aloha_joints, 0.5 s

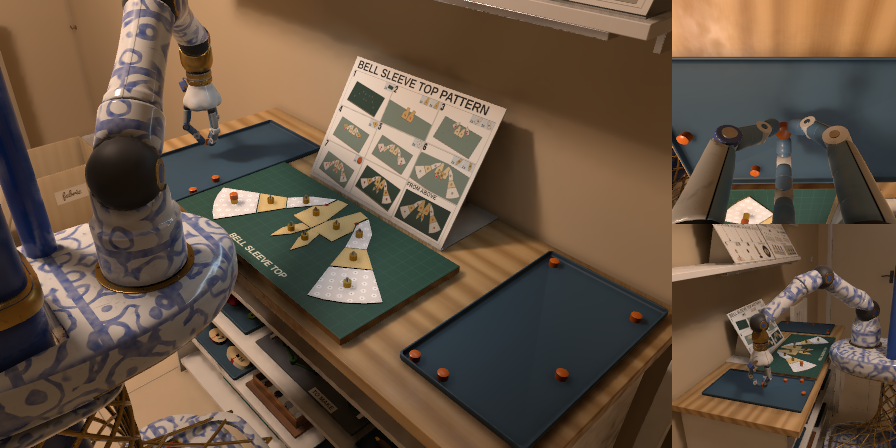R joints -51 51 0 71 0 57 81, 431 446 54, 1 0 -100, 87 -50 1, 12, tips 0 -14 146, 12 7 146, -12 7 145. Torso joints 508. Base. Camera -207 -798 693, 54 63 -55, 76 -65 0
[-0.885, 0.899, -0.007, 1.242, -0.005, 0.993, 1.406, 0.08, 0.000, -0.014, 0.146, 0.012, 0.007, 0.146, -0.012, 0.007, 0.145, 0.508, 0.000, 0.000, 0.000]

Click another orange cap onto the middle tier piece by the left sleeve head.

[-0.764, 0.623, -0.015, 1.673, -0.001, 0.841, 1.276, 0.00, 0.000, 0.000, 0.138, -0.007, -0.004, 0.134, 0.007, -0.003, 0.134, 0.508, 0.000, 0.000, 0.000]
